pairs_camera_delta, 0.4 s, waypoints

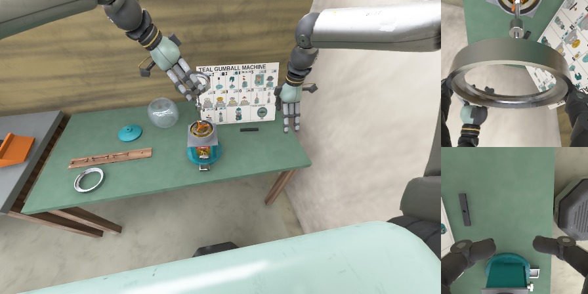R 250 -136 680, 0 60 80, 15 79 -59, 35, tips 0 -28 129, 23 99 132, 0 26 131, -23 103 129. L -101 -229 556, 51 35 78, -35 -75 57, 116, tips 0 63 149, 23 -104 128, 0 -71 148, -23 -103 128. Base. Camera 726, 0 -60 -80

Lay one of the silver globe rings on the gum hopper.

R: position x=+0 y=+0 z=-1 grip=+1 thumb thumb_x=+0 thumb_y=+0 thumb_z=+0 index index_x=+0 index_y=+4 index_z=-4 middle middle_x=+0 middle_y=+0 middle_z=+0 ring ring_x=+0 ring_y=+0 ring_z=+0 | L: position x=+7 y=+93 z=+128 rotation rx=+0.2 ry=+0.7 rz=+0.5 grip=-15 thumb thumb_x=+0 thumb_y=-19 thumb_z=+3 index index_x=+0 index_y=+0 index_z=+0 middle middle_x=+0 middle_y=+25 middle_z=+6 ring ring_x=+0 ring_y=+0 ring_z=+0 | base forward=+0 left=+0 turn_left=+0.0
